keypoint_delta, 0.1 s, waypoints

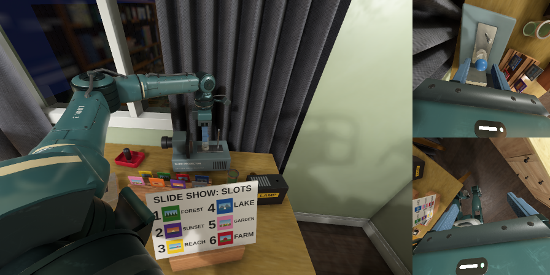R 412 90 -17, 0 100 0, 75 0 -66, 110. L -6 353 538, 1 100 1, 4 1 -100, 48. Base. Head 41 34. Camera 504, 0 56 83, 100 0 0

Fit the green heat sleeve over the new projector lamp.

R500501500 L502466498499501499499501499 B500500500 E498500
